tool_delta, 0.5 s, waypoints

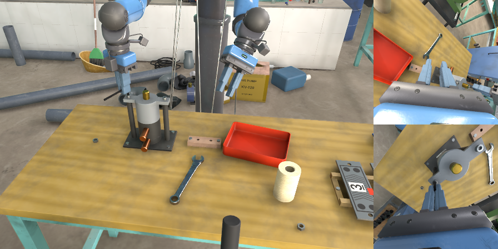R -204 455 840, 0 100 0, 79 0 -61, 5. L 106 434 780, -42 74 -52, -85 -52 -5, 24. Base. Camera 662, -1 58 81, 100 2 0

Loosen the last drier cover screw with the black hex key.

R507509500500500375495 L500500500 B500500500
